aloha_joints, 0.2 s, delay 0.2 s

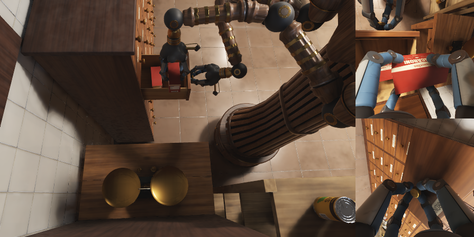R joints 29 93 -127 136 -161 101 -26, 619 -140 186, 82 -19 -54, 41 -46 78, 17, tips 0 -18 179, 19 0 178, 0 19 178, -18 0 178. L joints -62 107 106 67 -130 -83 -43, 738 -63 364, -1 30 -95, -72 66 22, 84, tips 0 52 178, 50 1 178, -2 -51 178, -51 -1 178. Torso joints 431. Camera 778 520 1313, -5 -33 -94, -100 4 4
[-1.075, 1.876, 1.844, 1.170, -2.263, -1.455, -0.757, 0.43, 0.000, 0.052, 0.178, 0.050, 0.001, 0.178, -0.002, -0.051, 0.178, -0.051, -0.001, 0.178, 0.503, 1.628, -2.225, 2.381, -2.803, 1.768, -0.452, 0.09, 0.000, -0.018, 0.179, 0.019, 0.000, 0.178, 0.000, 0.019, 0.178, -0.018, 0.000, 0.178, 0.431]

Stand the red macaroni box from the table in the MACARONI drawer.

[-1.039, 1.813, 1.870, 0.922, -2.237, -1.534, -0.593, 0.35, 0.000, 0.043, 0.176, 0.040, -0.005, 0.175, 0.006, -0.040, 0.175, -0.040, 0.007, 0.175, 0.501, 1.626, -2.225, 2.391, -2.801, 1.781, -0.448, 0.01, 0.000, 0.002, 0.166, -0.009, -0.001, 0.160, -0.003, -0.008, 0.161, 0.009, -0.001, 0.160, 0.431]
